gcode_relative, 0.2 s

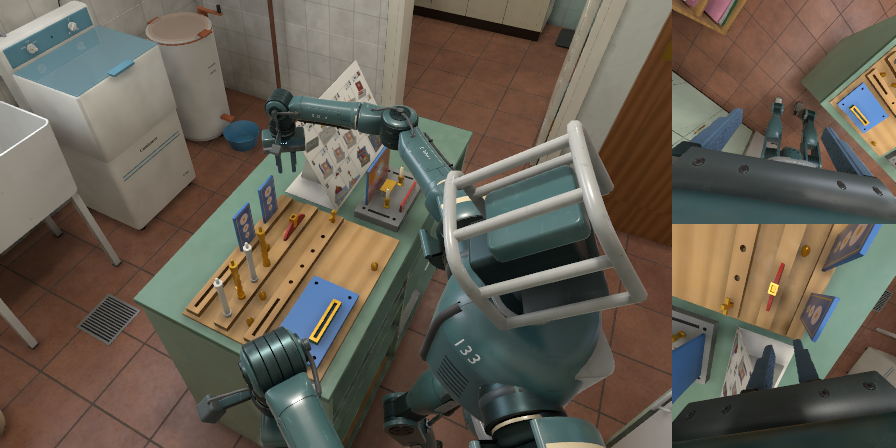R 421 -635 200, 0 -1 -100, 100 7 0, 27. L 391 145 400, 0 0 -100, 0 -100 0, 110. Base. Camera 331 391 1108, -3 -66 -75, -100 5 -1

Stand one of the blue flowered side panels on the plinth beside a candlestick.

T1 G91 G1 X24.4 Y8.0 Z4.6 A0.0 B0.1 C-13.3 S26.6
